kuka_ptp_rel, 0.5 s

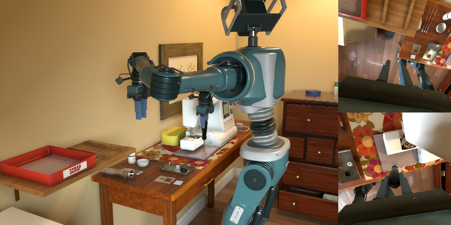R joints 92 40 -115 134 -111 87 -84, 315 -180 950, 12 -24 -96, 0 -97 24, 25. L joints 91 77 -79 123 97 -99 46, 358 328 1096, 1 0 -100, 1 -100 1, 24. Torso joints 470. Base. Camera -365 1397 1382, 48 -85 -21, -87 -49 -2

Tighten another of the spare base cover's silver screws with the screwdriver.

R: PTP_REL {A1 -5.77, A2 2.03, A3 6.24, A4 0.51, A5 -1.82, A6 5.00, A7 57.86}
R: GRIP(0.3)
L: PTP_REL {A1 0.16, A2 -0.04, A3 0.11, A4 -0.05, A5 0.17, A6 -0.21, A7 0.02}
L: GRIP(24.8)
SET_torso({t1 -1.4})
